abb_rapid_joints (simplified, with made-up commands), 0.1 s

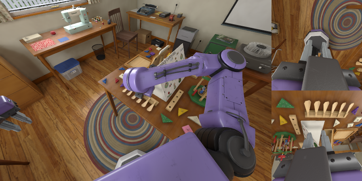R joints 107 51 88 137 -41 -140 5, 377 -189 1018, 31 -36 -88, 75 66 0, 26. L joints 130 77 68 118 61 127 -154, 404 332 1048, -1 0 -100, 50 -87 0, 27. Torso joints 716. Base. Camera 111 -24 1427, 57 -24 -79, -39 -92 0
T_ROB_R: MoveAbsJ [107.3,50.6,87.7,136.8,-40.8,-140.0,5.3], v10, fine, tool0;
T_ROB_R: g_MoveTo 25.6;
T_ROB_L: MoveAbsJ [130.5,76.9,67.6,118.3,61.5,126.8,-153.8], v10, fine, tool0;
T_ROB_L: g_MoveTo 26.8;
Set_torso [716.3];
Set_base [0.0,0.0,0.0];

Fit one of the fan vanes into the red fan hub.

T_ROB_R: MoveAbsJ [107.3,51.2,87.8,137.3,-40.9,-140.0,5.2], v300, fine, tool0;
T_ROB_L: MoveAbsJ [130.6,76.8,67.8,118.7,61.5,126.9,-153.4], v500, fine, tool0;
Set_base [39.7,-1.8,-5.7];
